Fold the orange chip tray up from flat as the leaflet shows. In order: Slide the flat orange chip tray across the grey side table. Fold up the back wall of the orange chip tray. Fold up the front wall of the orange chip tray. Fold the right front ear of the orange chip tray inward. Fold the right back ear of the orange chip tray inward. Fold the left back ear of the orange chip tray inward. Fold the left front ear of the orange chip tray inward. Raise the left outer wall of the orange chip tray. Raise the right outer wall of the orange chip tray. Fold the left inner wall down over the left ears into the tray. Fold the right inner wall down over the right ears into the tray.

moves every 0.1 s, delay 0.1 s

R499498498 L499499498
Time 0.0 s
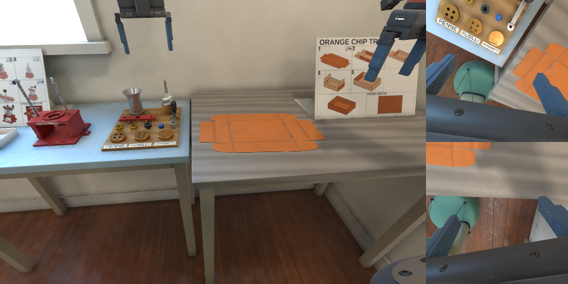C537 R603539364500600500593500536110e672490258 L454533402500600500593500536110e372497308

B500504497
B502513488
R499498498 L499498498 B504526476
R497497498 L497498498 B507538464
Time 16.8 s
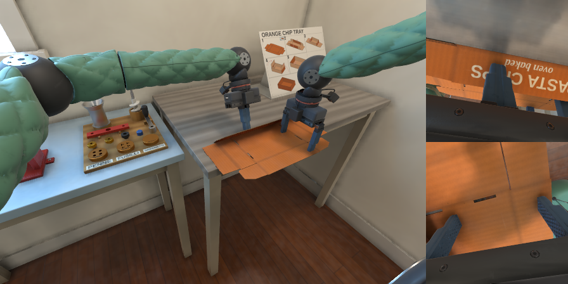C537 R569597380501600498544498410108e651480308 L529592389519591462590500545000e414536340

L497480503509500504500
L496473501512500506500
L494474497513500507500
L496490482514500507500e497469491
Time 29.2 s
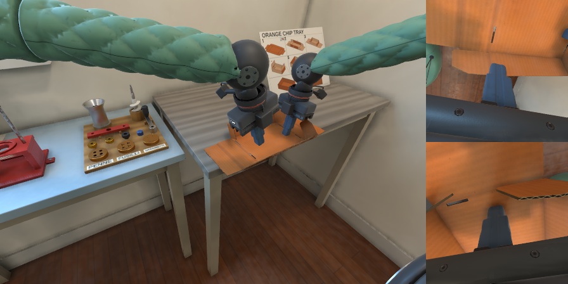C536 R564597390492600497549501413000e654489316 L531579351529594518580466549000e393506325

L503524464e505504504
L501526481
L496521499
L488511516
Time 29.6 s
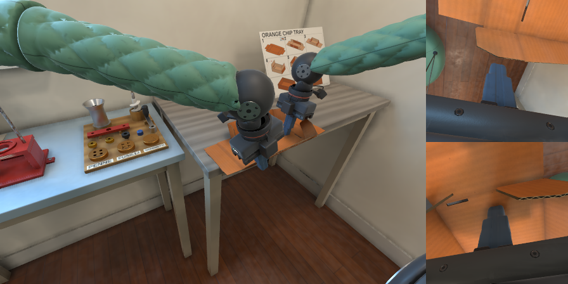C536 R564597391492600497549501413000e654489316 L532589340529594518580466549000e394506325

L484503526
L484499533e486512499
L488499535e491511501
L499499535e503512506
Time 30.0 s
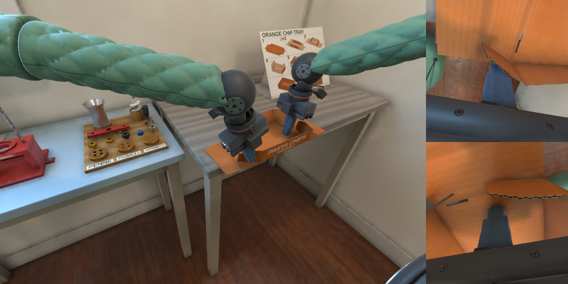C536 R564597390493600497549501413000e654489316 L526591352530594517580466549000e389511325

L510500532e513511510
L521499524e523509513
L527498516e527505513
L527498506e526503511
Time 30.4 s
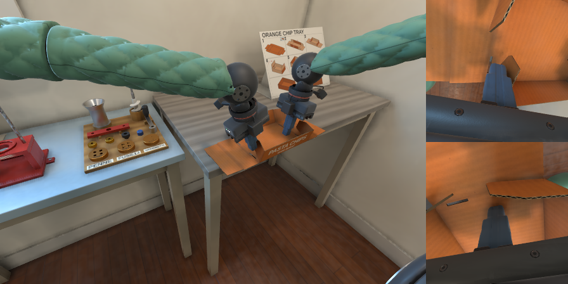C536 R564597390492600496549501413000e654489316 L532591364529594517580466549000e393515328

L523497499e522501508
L512491498e512500504
L501482501e501496499
L491468497501500498500e489491493
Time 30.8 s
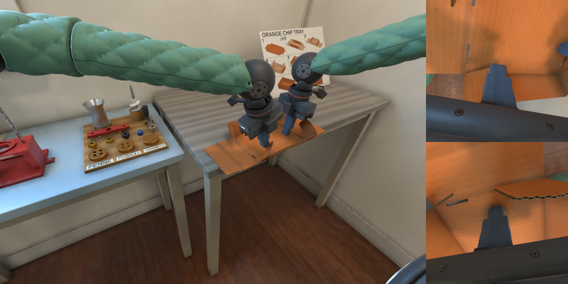C536 R564597390492600496549501413000e653489315 L539589365529594517580466549000e402514331

L485460489e481487488
L474470477501500498500e470489484
L466487469501500498500e461497482
L461502466501500498500e457503481
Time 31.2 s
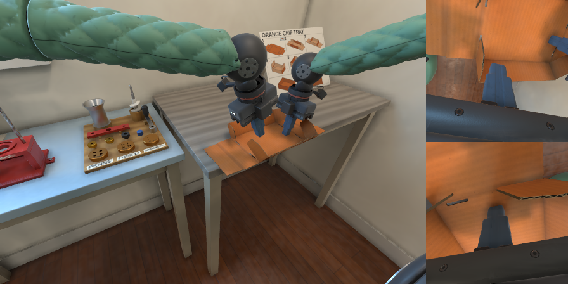C536 R564597390492600497549501413000e653489316 L531576359532593519579463548000e393508325

L460512467501500498500e458508481
L462522469501500498500e460514483
L465530471501500498500e463519486
L468535476501500498500e467523488
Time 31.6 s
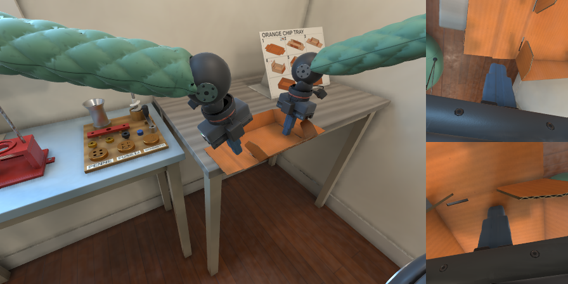C536 R564597391493600497549501413000e654489316 L515583346535591521578459548000e376509317

L471536480
L482524488500500499500
L494507495
hold
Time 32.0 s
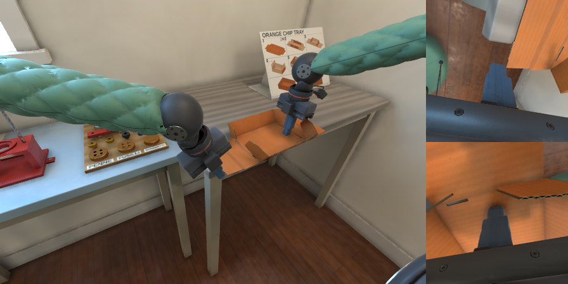C536 R564597391493600497549501413000e654489316 L506595339537590522577457547000e364517312

hold
hold
hold
L501512501
L503524503500501500500
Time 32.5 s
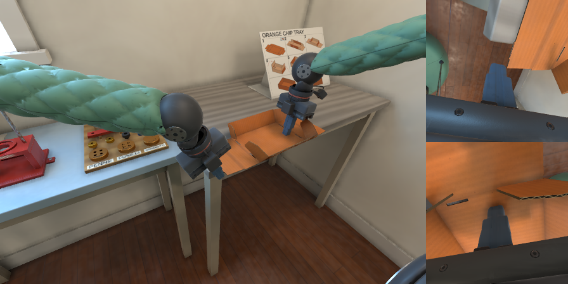C536 R564597391492600497549501413000e654489316 L505595339537591521577457547000e364517312

L508521505
L511507506e512504510
L508495503
L504487501
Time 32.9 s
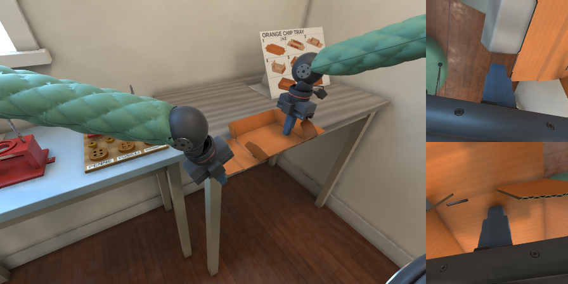C536 R564597390493600496549500413000e654489316 L508602341537591521578458547000e367522316

L501480500
L502476501
L505473503
L508471505
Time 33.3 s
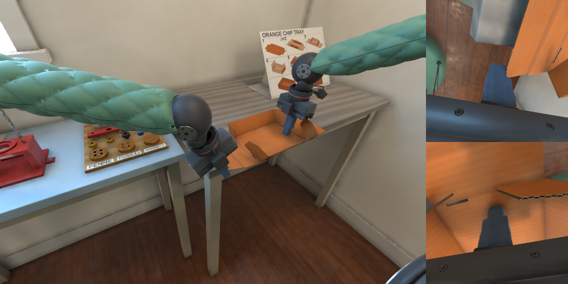C536 R564597391493600497549501413000e654489316 L510595342537591521578458547000e368518315

L512470507500500502500e514483503
L517470509499500503500e522480506
L523472513497500505500
L528476516496500506500
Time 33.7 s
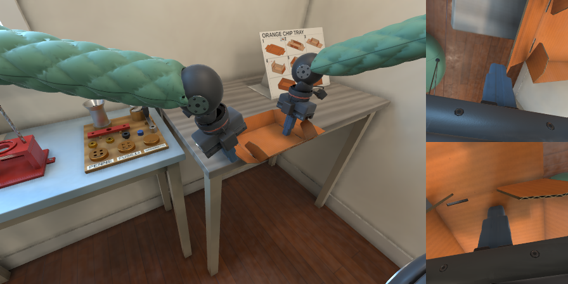C536 R564597391493600497549501413000e654489316 L515584345535592520579460547000e374510316

L533483519497500506500
L536490521497500505500
L535497520497500505500e545498519
L531502517498500504500
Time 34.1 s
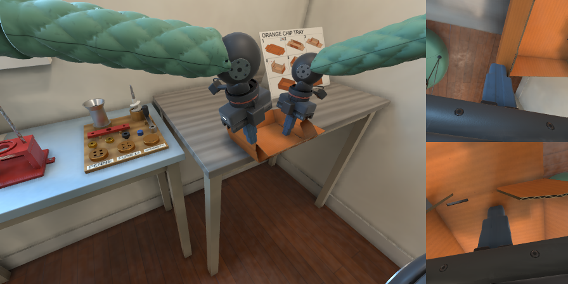C536 R564597391492600497549501413000e654489316 L528576353526595515582470549000e391505323

L524505513
L515505508
L501499495499500501500
L490493482498500503500
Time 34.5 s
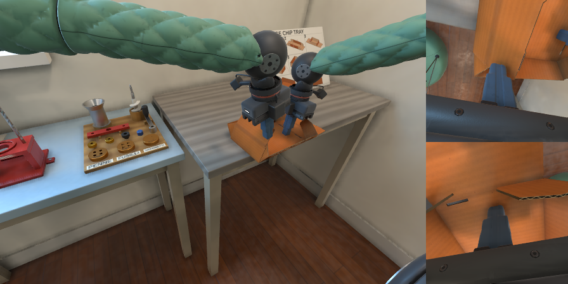C536 R564597390492600496549501413000e653489316 L538578359523597513583474549000e404505328

L488491474498500505500
R501504498 L494493476497500506500
R501486499498498503500 L508496498496500506500e521496505
R501465499497497505500 L518498525497500505500e533503511
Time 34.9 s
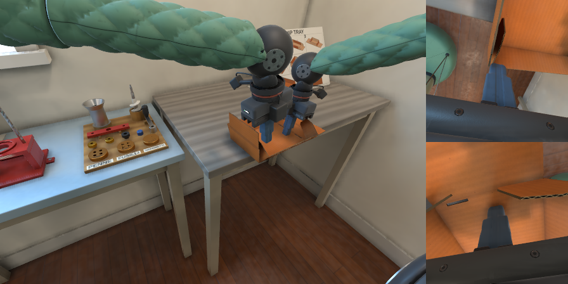C536 R564597390493600496549500413000e654489316 L535576351516598509584481550000e404501326

R505453498496498506500 L514504537497500505500
R509453495496499506500 L502511539497500505500
R521463495496500506500 L492520537498500505500
R534476496496500506500 L490528533498500505500
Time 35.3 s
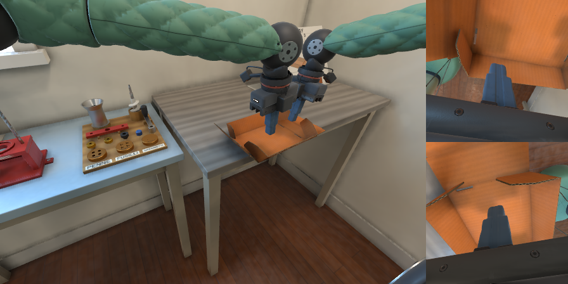C537 R566581389485598491551500414000e659492307 L539578364509600504585491551000e413504330

R543491500496500506500 L491536526498500505500e515525513
R545503503497500505500e520528486 L493537518498500505500e514522511
R543511507497500505500e515525492 L495528509e510517508
R540515508496500505500 L497516502e506512505
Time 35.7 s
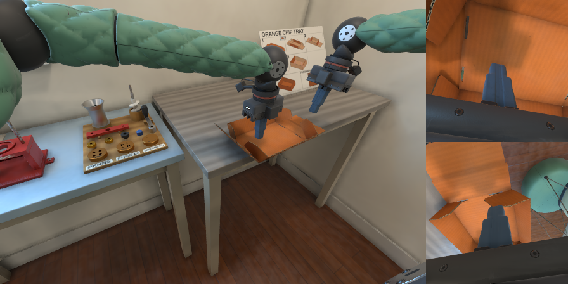C537 R583576390476596486551501414000e671504297 L536592376501600500586499551000e418512334

R536522510496500505500 L498510499500500500500
R534527512497500505500 L499509498
R531533513497500505500 L499506499
R525533513497500504500
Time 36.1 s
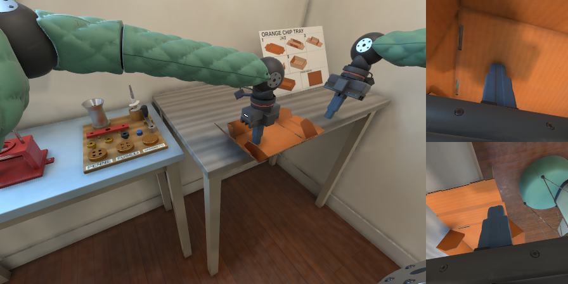C537 R599585395468593481551501414000e675513295 L535597377501600500586500551000e418515335

R514522508498500502500
hold
R499498499
R499498499500500500500
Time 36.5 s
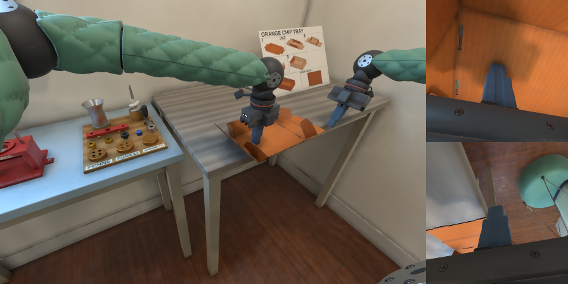C537 R605595399464591478551500414000e676519297 L535597377500600499586500551000e418515335

hold
R500501499
R498512498
R496523497500499500500
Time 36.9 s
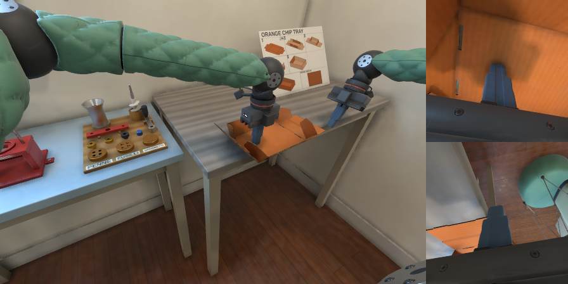C537 R605595399464591478551500414000e677520298 L535597377500600500586500551000e418515336

R492520495
R489508493
R491494494e499500503
R495486496e499498502
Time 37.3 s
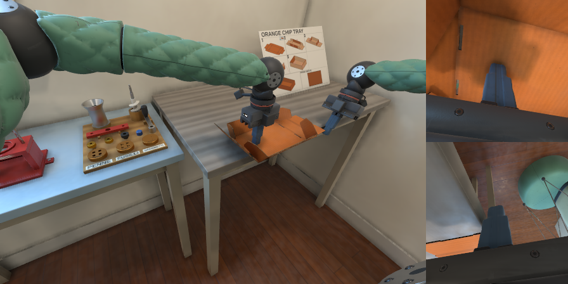C537 R602603397464591478552500415000e677523299 L535597377500600499586500551000e418515335

R498479497
R497476497
R494472496
R491470494501500500500
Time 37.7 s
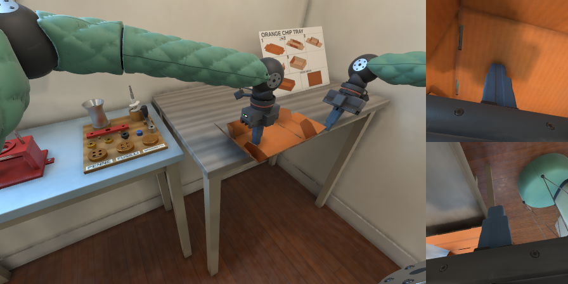C537 R601596396464591478552500414000e676519298 L535597377500600500586500551000e418515336

R487470491501500498500
R483471489502500497500
R477473485503500495500
R471476481504500494500e493482500
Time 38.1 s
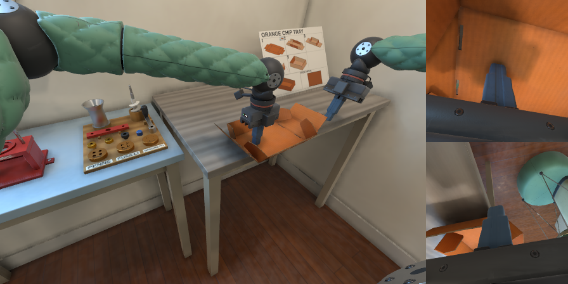C537 R596584393466592480552500414000e675514295 L535597377500600500586500551000e418515336

R465482478504500494500e491482503
R464489478503500495500e491485506
R465496479503500496500
R469501481502500497500
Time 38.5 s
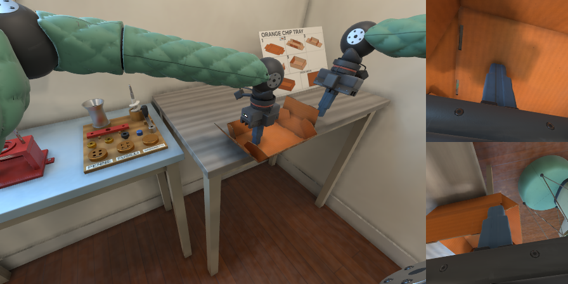C536 R582577385475596485552500414000e672504294 L535597377501600500586500551000e419515336

R475505484501500498500
R484505488
R502499495501500499500
R519492499502500497500
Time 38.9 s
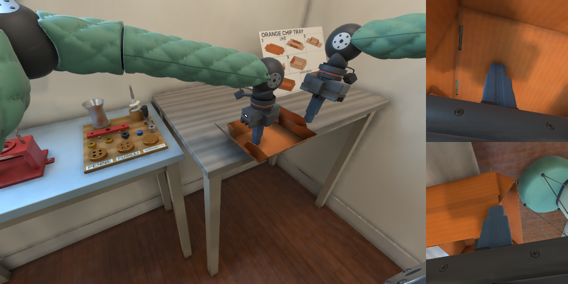C536 R572579379478597487552500414000e670500297 L536597377500600500586500551000e419515336

R526491497503500496500
R523492495504500494540 L500503498500500500538
R506490505504500493540 L498484497
R487488519504500493540 L495461495501499499500e496485494
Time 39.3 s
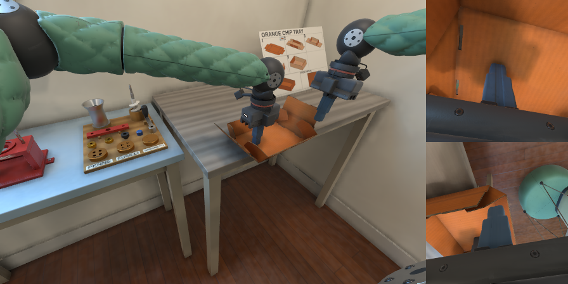C536 R581576378484598491552501414000e670497289 L535597377500600500586500551000e419515336

R479491528504500493540e475481538 L487448491502499496500e482477488
R480496529504500493540 L480450484504500493500
R484504530504500493540 L471457478505500492500
R489509529504500494537 L465465474505500492500
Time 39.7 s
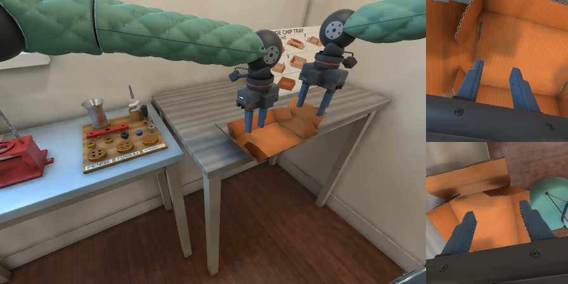C537 R574573388494600496552499414072e661488299 L530580373505600503585494552038e409506329

R494508519503500497500 L460476473504500492500e446497478
R498503507502500499500 L457485472504500492500e443501475
L456496471504500492500e442509474
L456506472505500492500e442517474
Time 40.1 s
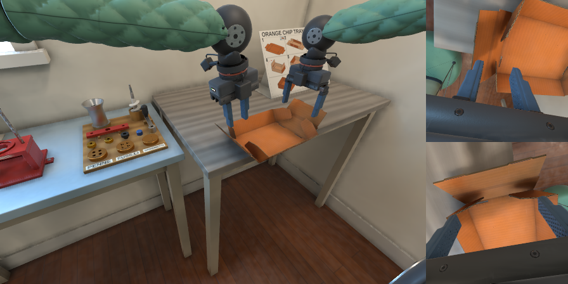C537 R572577397500600500552500414109e655484308 L515569362517598510584480551038e386502318

L469526481504500492500e457527485
R500499499 L484540490504500493500
L496531496502500496500
hold
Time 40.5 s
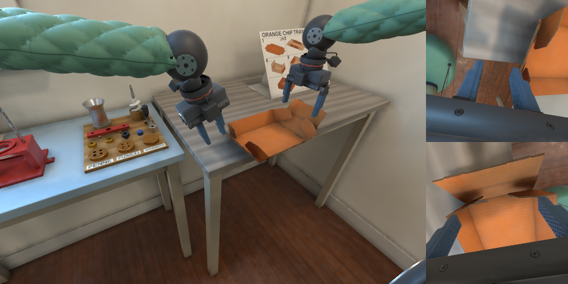C536 R572576397500600500552500414109e655484308 L502578355528594517581467549038e367510311

hold
L499498498
hold
hold
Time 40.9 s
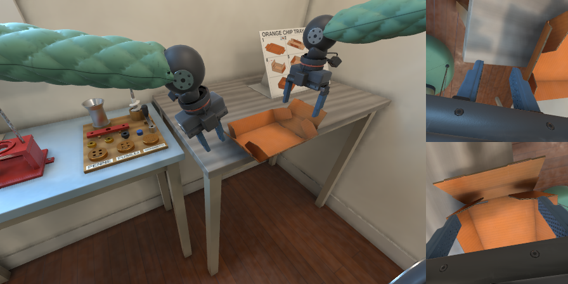C537 R572576397500600500552500414109e655484308 L502581354529594517580466549038e365512311

L499500500
hold
hold
hold
